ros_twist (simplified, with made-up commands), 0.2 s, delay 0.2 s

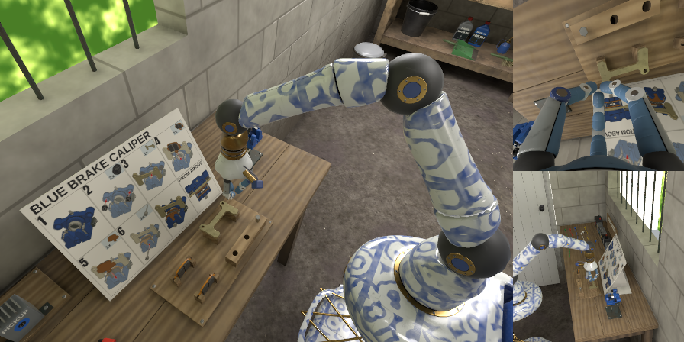R 575 46 132, 0 0 -100, 75 66 0, 7, tips 0 -11 147, 10 6 146, -10 6 147. Base. Camera 299 450 786, 30 -58 -76, -85 -52 5

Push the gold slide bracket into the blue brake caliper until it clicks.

twist: {linear: {x: 0.019, y: 0.042, z: -0.014}, angular: {x: 0.00, y: 0.00, z: 1.91}}
gripper: {position: 0.006}
thumb: {thumb_x: 0.000, thumb_y: 0.000, thumb_z: 0.000}
index: {index_x: 0.000, index_y: 0.000, index_z: 0.000}
middle: {middle_x: 0.000, middle_y: 0.000, middle_z: 0.000}
cmd_vel: {linear: {x: 0.000, y: 0.000}, angular: {z: 0.00}}
